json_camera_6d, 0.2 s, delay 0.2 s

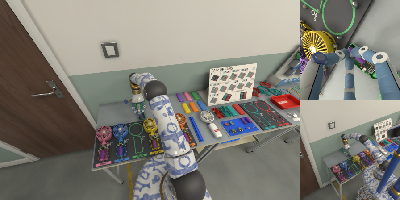R -77 95 834, 9 94 32, -15 -30 94, 7, tips 0 -10 145, 11 5 146, -12 6 146. Base. Camera 731, 0 -69 -73
{"arm": {"position": [-0.077, 0.095, 0.834], "rotation": [-0.984, 0.134, -0.114, -0.150, -0.302, 0.941], "gripper": 0.007, "thumb": [0.000, -0.010, 0.145], "index": [0.011, 0.005, 0.146], "middle": [-0.012, 0.006, 0.146]}, "base": [0.000, 0.000, 0.000]}

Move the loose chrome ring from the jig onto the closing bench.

{"arm": {"position": [-0.068, 0.095, 0.834], "rotation": [-0.992, -0.089, 0.089, 0.112, -0.306, 0.946], "gripper": 0.004, "thumb": [0.000, -0.010, 0.145], "index": [0.008, 0.005, 0.145], "middle": [-0.009, 0.005, 0.145]}, "base": [0.000, 0.000, 0.000]}
